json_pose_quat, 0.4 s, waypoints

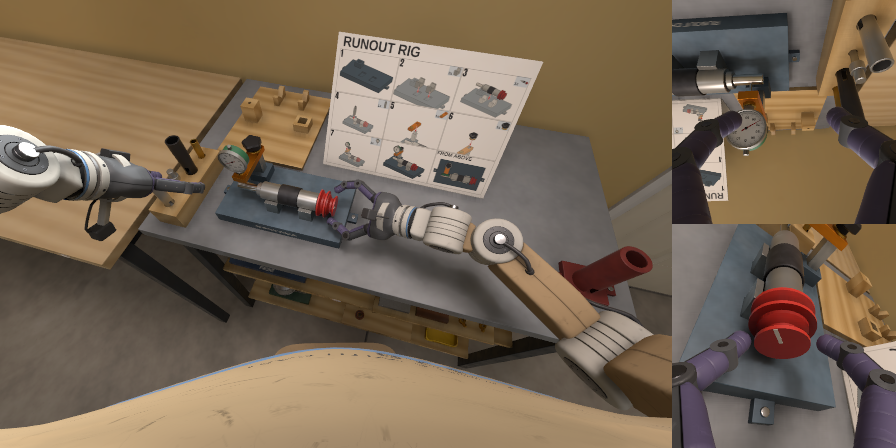R 432 -7 894, 49 78 -38, 81 -24 54, 54, tips 0 -35 146, 0 35 147. L 408 278 1011, 59 -17 -79, 28 96 1, 69, tips 0 43 146, 0 -43 147. Base. Head -1 59. Camera 85 0 1402, 51 -1 -86, -1 -100 0
{"right": {"position": [0.432, -0.007, 0.894], "rotation": [0.108, -0.568, -0.607, -0.545], "gripper": 0.054, "thumb": [0.000, -0.035, 0.146], "index": [0.000, 0.035, 0.147]}, "left": {"position": [0.408, 0.278, 1.011], "rotation": [0.322, 0.137, 0.936, -0.044], "gripper": 0.069, "thumb": [0.000, 0.043, 0.146], "index": [0.000, -0.043, 0.147]}, "base": [0.000, 0.000, 0.000], "head": [-0.014, 1.032]}

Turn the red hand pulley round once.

{"right": {"position": [0.434, -0.008, 0.892], "rotation": [0.351, -0.683, -0.483, -0.420], "gripper": 0.055, "thumb": [0.000, -0.036, 0.146]}, "left": {"position": [0.409, 0.278, 1.011], "rotation": [0.319, 0.135, 0.937, -0.045], "gripper": 0.070, "thumb": [0.000, 0.044, 0.146]}, "head": [0.003, 1.025]}
